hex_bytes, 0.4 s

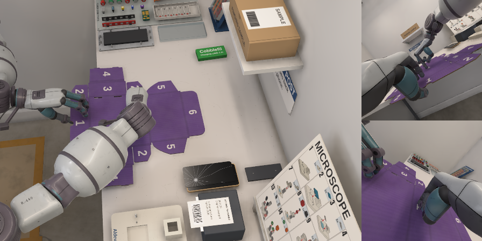R -143 1112 848, -2 97 24, 3 -24 97, 0, tips 30 54 100, 26 59 153, 8 55 93. L -339 1104 833, 58 81 8, -80 58 -13, 38, tips 22 -28 153, 30 -87 154, 6 -86 154. Base. Camera 1132, 0 81 59, 100 0 0

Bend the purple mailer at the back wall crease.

800800800800800800FFF80080080080080080080080080080050D5C96A07F780DB2B7FD7F3802800800800800800800800800800
